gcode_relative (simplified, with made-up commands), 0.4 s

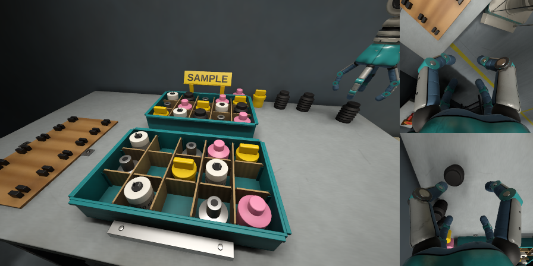R 370 -647 116, -1 0 -100, -22 98 1, 89, tips 0 -51 123, 51 0 123, 0 51 123, -51 0 123. L 391 365 198, 1 0 -100, -50 -87 0, 56, tips 0 35 123, 35 0 123, 0 -34 123, -35 0 123. Base. Head -23 37. Camera 156 -34 283, 74 -31 -60, -39 -92 0

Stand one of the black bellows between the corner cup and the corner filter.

T1 G91 G1 X1.9 Y-40.2 Z-11.3 A0.0 B0.0 C0.0 S89.0
T2 G91 G1 X0.0 Y0.0 Z0.0 A0.0 B0.0 C0.0 S55.8
